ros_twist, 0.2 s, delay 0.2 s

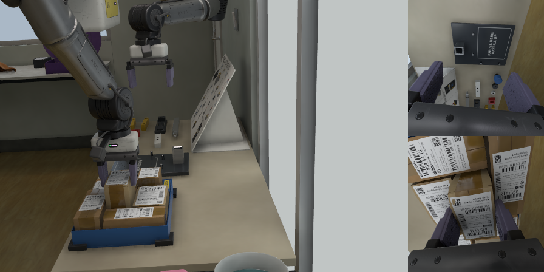R 137 -442 109, 0 0 -100, -100 0 0, 54. L 198 -139 268, 0 -3 -100, -99 15 0, 94. Base. Camera 319 -1421 496, 1 96 -29, 100 -3 -5

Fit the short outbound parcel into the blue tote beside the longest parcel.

right_twist: {linear: {x: -0.001, y: 0.000, z: -0.047}, angular: {x: 0.00, y: 0.00, z: 0.00}}
right_gripper: {position: 0.050}
left_twist: {linear: {x: 0.000, y: 0.000, z: 0.000}, angular: {x: 0.00, y: 0.00, z: 0.00}}
left_gripper: {position: 0.094}
cmd_vel: {linear: {x: 0.000, y: 0.000}, angular: {z: 0.00}}
